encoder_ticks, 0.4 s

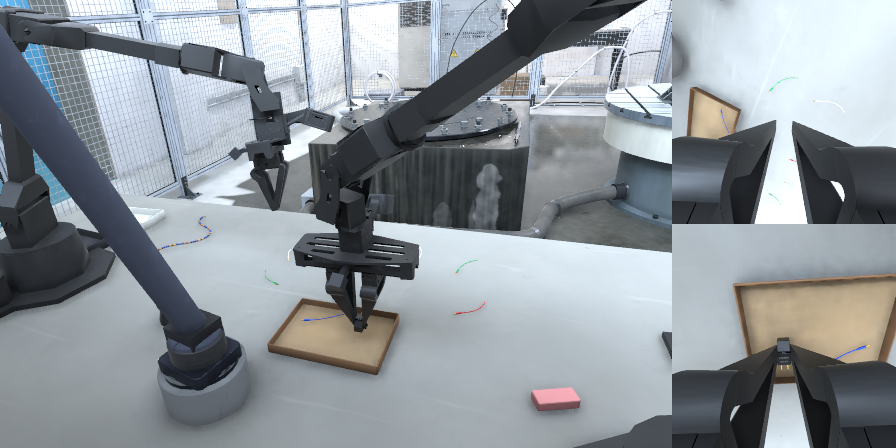R joints 75 12 112 -4 55 65, 168 -114 879, 5 0 -100, -20 98 -1, 11. L joints 55 13 93 12 71 -6, 272 96 965, -12 -16 -98, 83 52 -19, 14. Camera -251 -371 1240, 75 51 -42, 53 -84 -7
2899,2181,3325,2008,2675,2791,11,2676,2198,3102,2183,2855,1982,14

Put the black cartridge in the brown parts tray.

2899,2196,3321,2008,2675,2792,1,2676,2197,3103,2183,2855,1981,14
